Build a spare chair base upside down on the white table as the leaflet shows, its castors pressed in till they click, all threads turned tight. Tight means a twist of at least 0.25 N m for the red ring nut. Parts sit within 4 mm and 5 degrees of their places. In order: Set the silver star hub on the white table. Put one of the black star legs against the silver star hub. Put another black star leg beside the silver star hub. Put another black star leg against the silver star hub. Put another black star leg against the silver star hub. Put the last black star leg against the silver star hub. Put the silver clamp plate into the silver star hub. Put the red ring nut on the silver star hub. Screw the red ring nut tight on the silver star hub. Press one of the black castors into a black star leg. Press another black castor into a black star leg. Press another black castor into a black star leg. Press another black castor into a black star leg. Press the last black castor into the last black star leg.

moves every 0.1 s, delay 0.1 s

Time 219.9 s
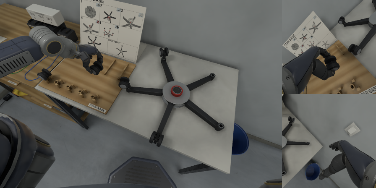C558 R624566326500600500515500599096t515488623i521606624m504606625r487607622l472604602e631567243 L453620361500600500454500411041t515482624i524426625m507425625r490458556l478459551e383560282 E509558

L563499494500504500500t505458484r500499500e527501544
L562499492501504499500e531503542
L561499489501504499500e535505540
L560499487500504500500e539504539
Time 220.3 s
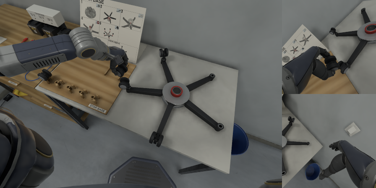C558 R624567325500600500515500599096t515488623i521606624m504606625r487607622l472604602e631567243 L481621359500600500449500414041t515482624i524426625m507425625r490457556l478459551e394560301 E509558

L560499484500504500500e541504536
L559499481500504499500e543503532
L557499478500503499500e548502529
L556499475501503500500e549505525
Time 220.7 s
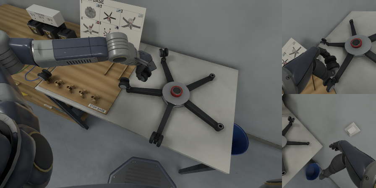C558 R624566325500600500515500599096t515488623i521606624m504606625r487607622l472604602e631567243 L508621352500600499443500418041t515482624i524426625m507425625r490457556l478459551e412561317 E509558

L555498472501504500500e552503521
L555499469500504499500e553501517
L554500467500504499500e557504512
L553499466500504500500e558504507
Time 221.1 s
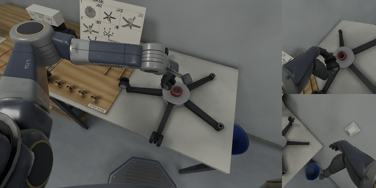C558 R624566325500600500515500599096t515488623i521606624m504606625r487607622l472604602e631567243 L533620340500600500439500421041t515482624i524426625m507425625r490457556l478459551e435562327 E509558

L552499464500504500500e557501503
L552499463501504499500e557501498
L552499463501504499500e559503492
L552500463500503500500e558502487
